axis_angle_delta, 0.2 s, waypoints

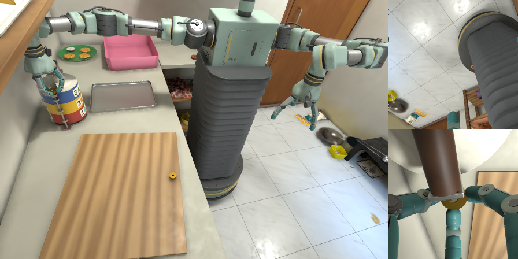R 206 -798 209, 0 1 -100, 55 84 0, 23, tips 0 -22 145, 19 12 146, -12 7 143. L 438 114 237, 0 0 -100, 0 -100 0, 142, tips 0 82 147, 71 -41 147, -71 -41 147. Base. Camera 987 -434 732, -70 20 -69, 18 98 10

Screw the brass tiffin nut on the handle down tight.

right position: 0.0 -0.4 0.1; rotation: -0.01 0.00 -1.00 27.5; gripper: 0.7; thumb: 0.0 0.8 -0.3; index: -1.3 -0.9 -0.7; middle: 0.5 -0.3 -0.3
left position: 0.0 0.0 0.0
base: 0.0 0.0 0.0
